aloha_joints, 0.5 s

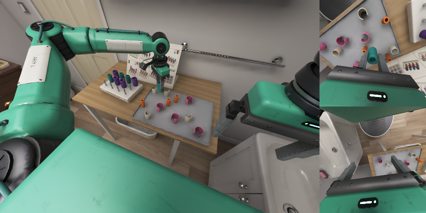R joints 118 34 -69 136 -47 96 -71, 269 -104 347, 0 1 -100, 0 100 1, 110. L joints 107 45 -104 107 101 -84 20, 563 208 175, 0 0 -100, 64 77 0, 30. Torso joints 613. Camera 126 30 558, 58 24 -77, 38 -92 0
[1.870, 0.781, -1.819, 1.863, 1.759, -1.471, 0.350, 0.27, 2.068, 0.594, -1.205, 2.369, -0.828, 1.675, -1.244, 1.00, 0.613]

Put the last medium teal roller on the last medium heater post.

[1.896, 1.035, -1.852, 1.789, 1.727, -1.532, 0.032, 0.23, 2.067, 0.594, -1.207, 2.370, -0.830, 1.675, -1.243, 1.00, 0.614]
